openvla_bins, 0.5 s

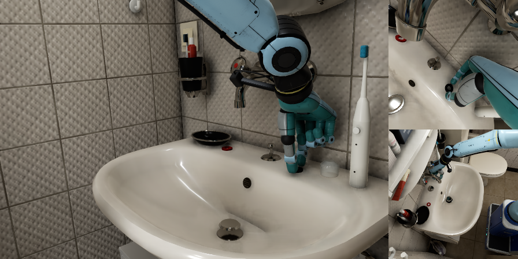R 211 65 682, 4 98 22, 62 -20 76, 13, tips 17 34 148, 18 77 149, 7 52 88, -12 48 78, -25 47 71. Camera 253, -6 -97 -23

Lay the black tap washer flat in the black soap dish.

128 128 128 128 128 128 30 128 128 128 128 128 128 128 128 128 128 128 128 128 128 128
